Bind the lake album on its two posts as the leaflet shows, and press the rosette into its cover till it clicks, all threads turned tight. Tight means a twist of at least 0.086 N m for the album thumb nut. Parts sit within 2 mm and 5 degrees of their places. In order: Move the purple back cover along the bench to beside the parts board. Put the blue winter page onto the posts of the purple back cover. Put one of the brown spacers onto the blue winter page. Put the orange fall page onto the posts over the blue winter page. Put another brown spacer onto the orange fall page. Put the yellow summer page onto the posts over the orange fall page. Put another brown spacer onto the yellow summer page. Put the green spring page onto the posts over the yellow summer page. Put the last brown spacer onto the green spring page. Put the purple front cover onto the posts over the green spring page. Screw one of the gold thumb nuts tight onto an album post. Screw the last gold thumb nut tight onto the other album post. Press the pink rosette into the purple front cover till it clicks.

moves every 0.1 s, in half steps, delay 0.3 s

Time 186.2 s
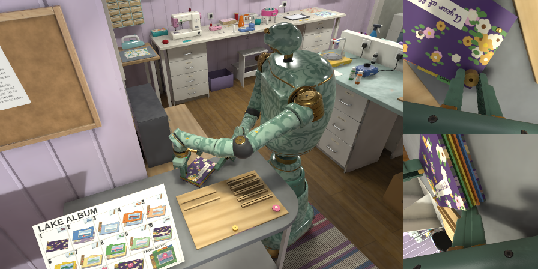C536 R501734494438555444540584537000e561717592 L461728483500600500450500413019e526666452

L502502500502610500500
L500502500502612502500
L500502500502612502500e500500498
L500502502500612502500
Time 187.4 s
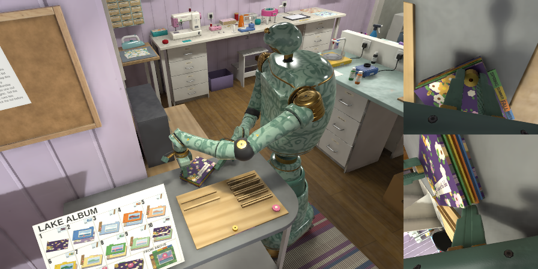C536 R501734494438555444540584537000e561717592 L462728483500600500486500599019e527670454

L500502500502596500500
L502502500502570500500
L502502500500542500500
L500502500500518500500
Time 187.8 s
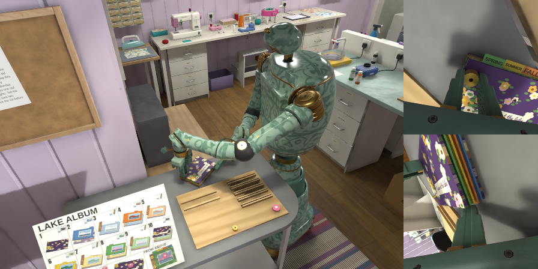C536 R501734494438555444540584537000e561717592 L461728483500600500563500578019e528671455

hold
hold
L500502500500500500510
hold
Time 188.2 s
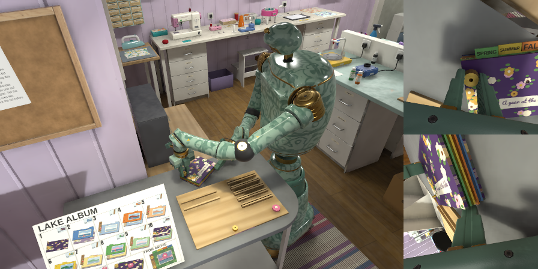C536 R501734494438554444540584537000e561717592 L461728483500600500581500558019e528672455

L502502500500492500500e497492494
L502500500500454500500
L500500500500412500500
L500500500500392500500
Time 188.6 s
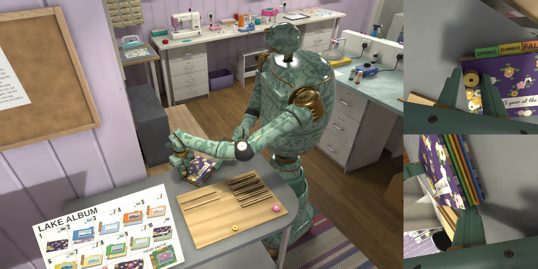C536 R501734494438555444540584537000e561717592 L461729483500600500581500558029e528672455

L500502500500388500500
L500502500500388500500
L502502500500390500500
L502502500500388498500
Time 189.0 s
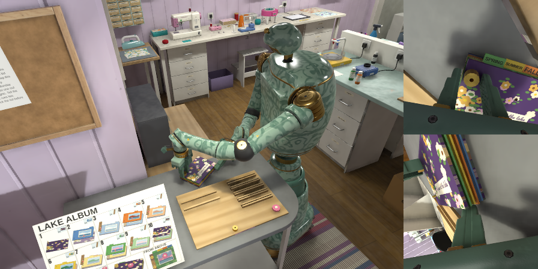C536 R501734494438554444540584537000e561717592 L461728483500600500530500595029e527670454

L500502500500388498500
L500502502500388500500
L500500502498388500500
L502500500498390498500e497486496
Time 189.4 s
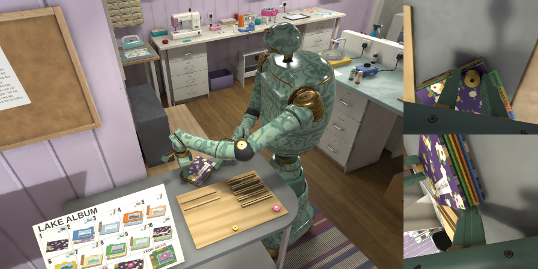C536 R501734494438555444540584537000e561717592 L462728483500600500460500592029e527670453

L502502500500388498500
L500502498500388500500
L500500498500388500500
L500500500500388500500
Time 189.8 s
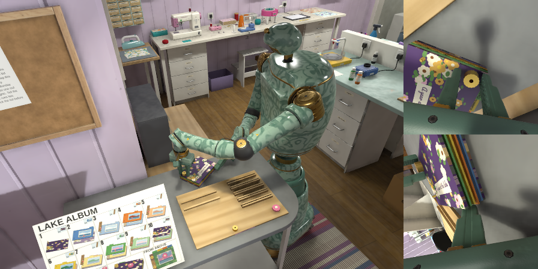C536 R501734494438555444540584537000e561717592 L461728483500600500403500523029e527668453

L500502502500388498500
L502502502500390498500
L502502500500390500500
L502502498498388500500
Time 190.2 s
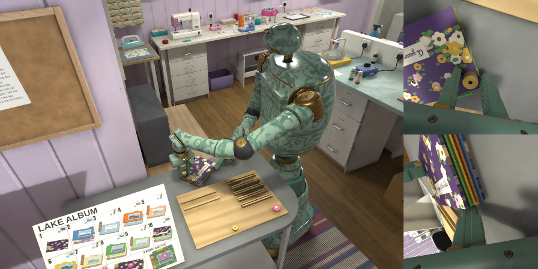C536 R501734494438554444540584537000e561717592 L461728483500600500418500443029e526667452

L500502500500390498500
L500502502500390498500
L500500500500388500500e496482498
L502500500500388500500
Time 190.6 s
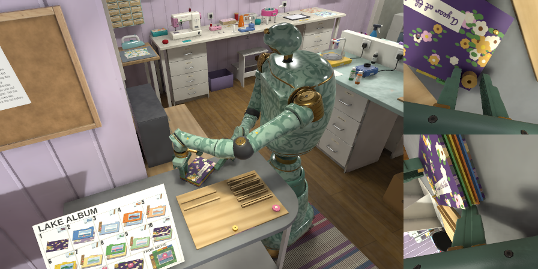C536 R501734494438555444540584537000e561717592 L462729483500600500485500401029e526666452

L502500500500388500500
L500502500500390500500
L500502500500388500500
L500502500500388500500
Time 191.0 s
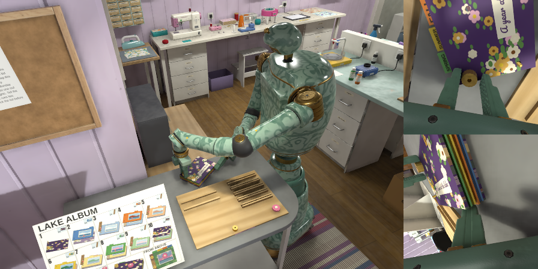C536 R501734494438554444540584537000e561717592 L462728483500600500563500422029e526663452

L502502500500394500500
L500500500500416500500
L500502500500444498500
L500502500500472498500
